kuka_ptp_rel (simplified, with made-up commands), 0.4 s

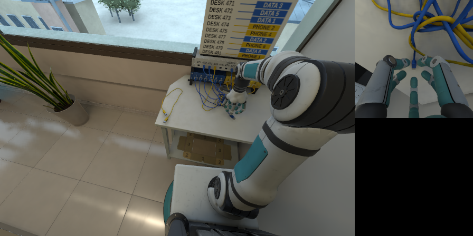R joints 8 12 110 -9 64 90, 506 -99 58, -10 -12 -99, -7 -99 13, 38, tips 0 -27 147, 26 -9 147, 16 22 147, -16 22 146, -25 -8 147. Torso joints 479. Base. Camera 14 193 616, 58 5 -81, 9 -100 0

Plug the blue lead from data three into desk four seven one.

PTP_REL {A1 -1.13, A2 3.58, A3 0.81, A4 -2.94, A5 -2.11, A6 3.66}
GRIP(38.0)
